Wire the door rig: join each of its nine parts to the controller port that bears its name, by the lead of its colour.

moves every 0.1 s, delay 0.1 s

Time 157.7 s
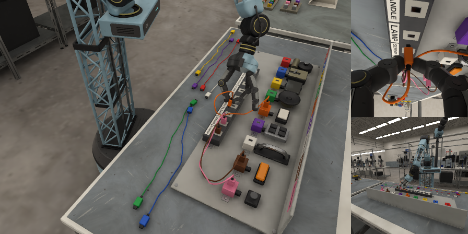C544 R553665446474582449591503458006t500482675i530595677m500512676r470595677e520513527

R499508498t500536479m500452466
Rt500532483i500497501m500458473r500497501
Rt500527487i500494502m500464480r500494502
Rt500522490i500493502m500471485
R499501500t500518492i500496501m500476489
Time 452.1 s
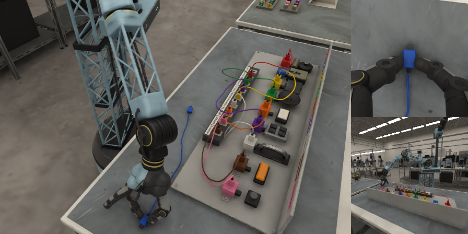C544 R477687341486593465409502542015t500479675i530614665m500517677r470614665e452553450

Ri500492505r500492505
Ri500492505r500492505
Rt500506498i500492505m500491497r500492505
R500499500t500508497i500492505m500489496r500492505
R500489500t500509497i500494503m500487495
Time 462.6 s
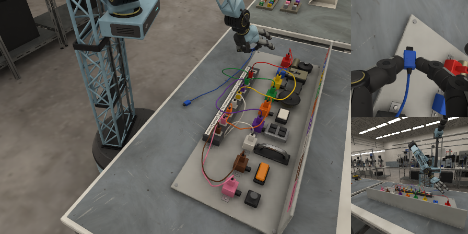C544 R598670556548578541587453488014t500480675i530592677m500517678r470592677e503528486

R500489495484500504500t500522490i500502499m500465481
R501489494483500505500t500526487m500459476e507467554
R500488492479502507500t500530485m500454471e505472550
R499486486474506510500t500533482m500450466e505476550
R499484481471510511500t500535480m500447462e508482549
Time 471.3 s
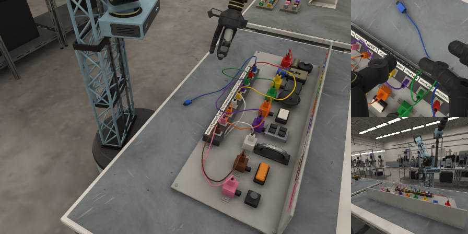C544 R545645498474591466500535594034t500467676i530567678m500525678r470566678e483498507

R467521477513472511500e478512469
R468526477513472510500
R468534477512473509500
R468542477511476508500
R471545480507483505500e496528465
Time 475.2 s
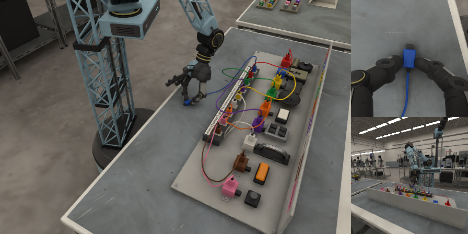C544 R515687476473593474435502576017t500478677i530624657m500518678r470625657e476524473

Rt500512495i500492506m500481492r500493506
Ri500492506r500492506
Rt500512496i500492505r500492506
Ri500492505r500492506
Ri500492505r500492505
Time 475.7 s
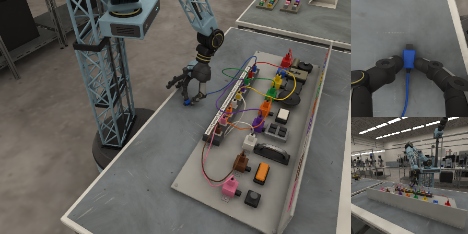C544 R514687476473593474435502576014t500479675i530614664m500516677r470614666e476524473

hold
Ri500495503r500496503
Ri500495503r500493504
R500497501
R500486501i500496503r500498501
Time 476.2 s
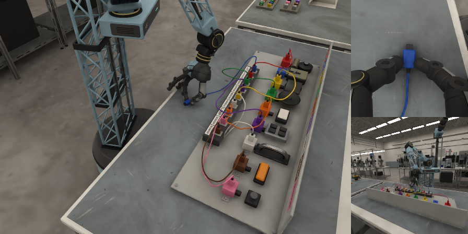C544 R514687476472593475435501576014t500479675i530605670m500516677r470609669e476524473

R502471503500501500500i500496503
R505454509t500510496i500495503m500485494e483467524
R512448518501505501500t500509497i500494503m500487495e485467526
R519451527502512502500t500510496i500494503m500485494e494475523
R523463531504521502500t500511496m500483493
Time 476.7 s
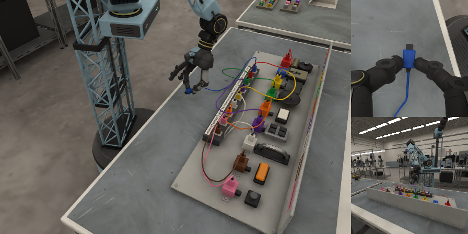C544 R516671480471593476437501578014t500479676i530599674m500516677r470602674e470512482

R522476529504527502500t500512496m500482493
R518487524504531502500
R517492521504533502500
R516495521504533501500e505509493
R515496521504533500500e502508492
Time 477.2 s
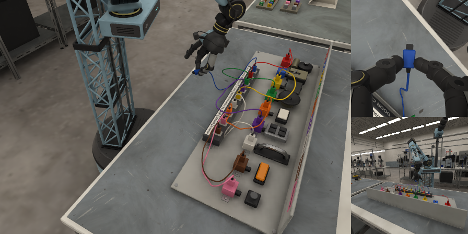C544 R525659493463593494473495596014t500479676i530595676m500516677r470602674e473509486

R515497520504533500500e499506494
R515497520504533500500e498503496
R514498521503532499500e495501497
R513498520503532499500
R513498520503532498500
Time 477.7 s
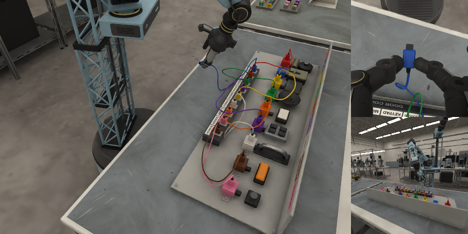C544 R534656505468592523535489593014t500479676i530595676m500517677r470602674e473511484

R514497520503533498500
R513497521503533497500
R512497521503533497500
R511498522503532497500
R512497522502532497500
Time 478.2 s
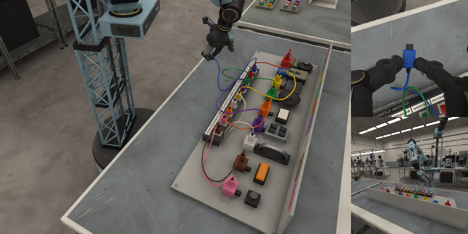C544 R540655515487592538576484563014t500479676i530595676m500517677r470602674e469507486

R512497522502533496500
R512497522502533496500
R511498523502532496500
R512497523502532496500
R515497528502532496500
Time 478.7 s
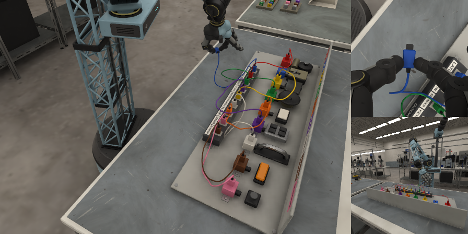C544 R548654528517590540597478506014t500479676i530595676m500517677r470602674e464500494

R519496534503532495500
R526498541503525493500
R533502545503516492500
R540510543503508492500
R546520537503504492500
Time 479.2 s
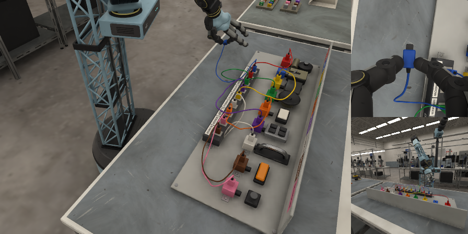C544 R560652545542586530587471461014t500479676i530595676m500516677r470602674e469498499

R548530525502502493500
R547538512500502495500
R543542502500501497500
R537541496e540548480
R529535492e529540483
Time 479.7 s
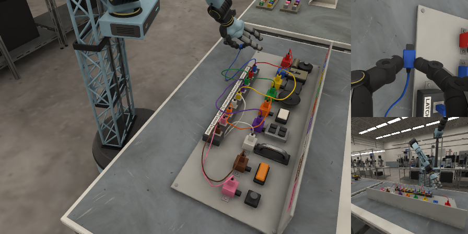C544 R583668556551581530582464456014t500479676i530595676m500516677r470602674e496519489

R520525492e519528490
R511515496499500499500e511516496
hold
R501501500t500508497m500487495
Rt500505498i500499501m500492497
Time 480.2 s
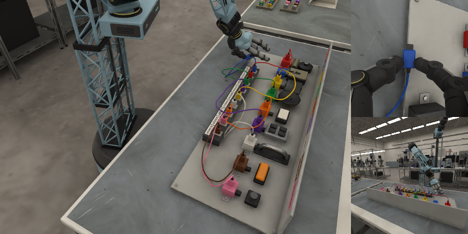C544 R592679554551580530582464456014t500479676i530595676m500516677r470602674e505531485

hold
Ri500501500
Ri500501500r500506496
R502502504
R506504507
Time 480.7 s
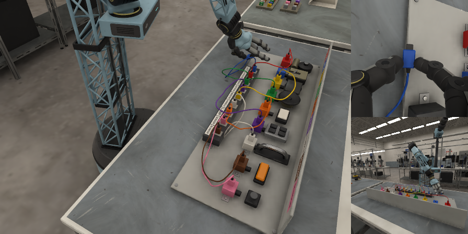C544 R593679554552580530582463456015t500478676i530595676m500517678r470603673e505531485

R508507509
R509509507
R507508504
R504507501
R501505500
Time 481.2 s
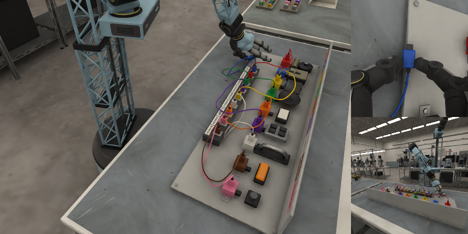C544 R596683557552580530582464456015t500478676i530595676m500517678r470604673e511534487

R501504499501500499500
R501504499505498497500
R501505498509496495500
R501506497512495493500t500507497i500500499m500489496
R502506497513494493500t500509497m500487495
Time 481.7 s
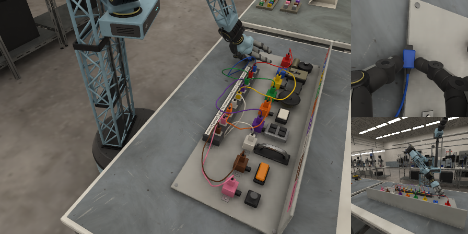C544 R597685557554575538582463456015t500479676i530595676m500517678r470604673e507544477

R502506498513494493500t500510497m500485495r500504497
R502505498513494493500t500510497m500483494
R502506498513495493500t500511496m500481492
R502507499513495493500i500499501m500480492
R502507499510496494500
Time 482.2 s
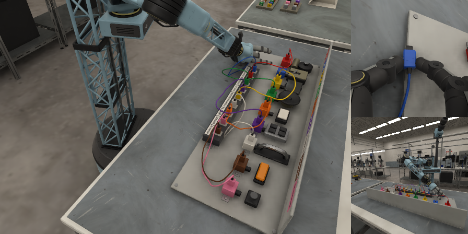C544 R598686557557558558582464456014t500480675i530595676m500518678r470602674e490574455

Rm500480492
hold
hold
hold
hold
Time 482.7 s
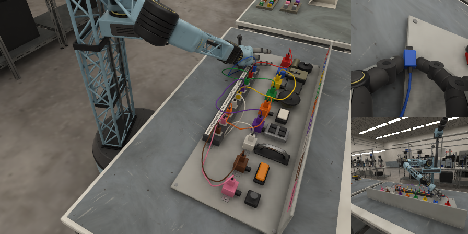C544 R598687557557552564582463456014t500481674i530594677m500518678r470602674e483589449

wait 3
Rt500508498
hold
hold
R499494501496498499500t500518493i500504498m500465482r500508495
R498484502492495498500t500530485i500505498m500450466
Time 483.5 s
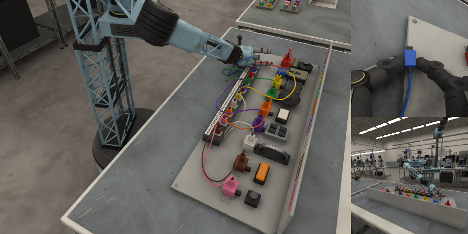C544 R598686556557552564582463456014t500481675i530594677m500518678r470602674e483589449

R498475504489493498500t500533483i500502499m500448464r500507496
R499471502487493498500t500528486i500495502m500455471r500501499
R501470501487493498500t500523490i500493503m500462479r500497502
R502473500487492499500t500518493i500493503m500469484r500496502
R503477499487493501500t500516494m500472486
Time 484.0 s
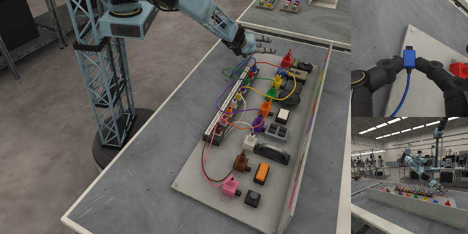C544 R597674557552562558584453475013t500480675i530593677m500516678r470606671e489563457

R505480498486493503500t500517493i500500499m500470485r500500499
R506481498486494504500i500502499r500498501e518442545
R506482497487494504500t500522490i500504498m500464480r500496502e515448545
R507482494486495506500i500502500r500494503e516448553
R510480493485497508500t500518492m500470484e517448560
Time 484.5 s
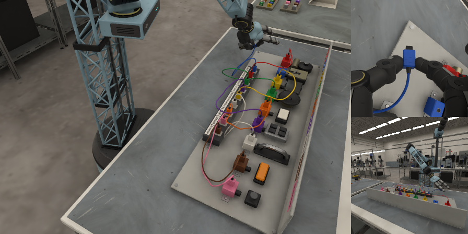C544 R599664555543577548589454495013t500480675i530593677m500516678r470601674e497533477

R512481494485498510500t500522490m500464480r500497501e517456560
R513482491484500511500t500527487i500500499m500457473r500497501e517463559
R515482487483503512500t500531484i500501499m500453468r500497501e517470558
R517481486483505513500t500534482m500449464r500497501e518478553
R520482484482508514500t500536480m500447461e521487547
